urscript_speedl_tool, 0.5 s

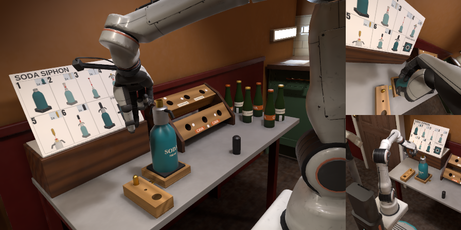R -148 267 725, 1 100 -2, -11 2 99, 26, tips 21 43 176, 33 90 178, 9 90 178, -14 57 94, -31 55 85. Base. Camera 1278, -3 32 95, 100 8 0

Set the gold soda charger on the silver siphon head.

speedl(in_tool([0.016, -0.014, 0.198, -0.02, 0.01, -0.19]), a=5)
rq_move(206)
set_thumb([0.000, 0.000, 0.000])
set_index([0.000, 0.000, 0.000])
set_middle([0.000, 0.000, 0.000])
set_ring([0.000, 0.000, 0.000])
set_little([0.000, 0.000, 0.000])
set_base([0.000, 0.000, 0.000])
